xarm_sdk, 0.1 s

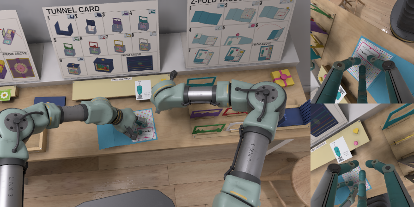R 539 -214 109, 35 -5 -94, -85 -45 -29, 21, tips 0 -19 146, 16 9 146, -16 9 147. L 476 -113 36, -6 -53 -85, -82 51 -27, 18, tips 0 23 151, 11 -6 147, -13 -7 148. Base. Camera 127 -97 1081, 38 -8 -92, -21 -98 0
right.set_servo_cartesian([539.2, -213.8, 108.8, -162.6, -11.3, -65.7])
right.set_gripper_position(124)
right.move_thumb(0.0, -18.5, 146.3)
right.move_index(15.5, 9.2, 146.5)
right.move_middle(-16.1, 9.5, 146.7)
left.set_servo_cartesian([475.7, -113.0, 36.1, -162.5, -27.3, -130.4])
left.set_gripper_position(105)
left.move_thumb(0.0, 22.9, 150.8)
left.move_index(10.9, -6.3, 146.7)
left.move_middle(-12.9, -7.2, 147.7)
base.move(0.0, 0.0, 0.0)

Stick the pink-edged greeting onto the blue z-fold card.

right.set_servo_cartesian([572.2, -223.0, 106.8, -167.3, -7.2, -74.5])
right.set_gripper_position(127)
right.move_thumb(0.0, -18.6, 146.3)
right.move_index(15.6, 8.9, 146.0)
right.move_middle(-16.6, 10.1, 146.9)
left.set_servo_cartesian([461.4, -106.3, 29.6, -162.6, -27.4, -130.3])
left.set_gripper_position(57)
left.move_thumb(0.0, 12.9, 146.8)
left.move_index(10.8, -5.8, 147.0)
left.move_middle(-11.3, -6.6, 147.1)
base.move(0.0, -0.1, 0.0)
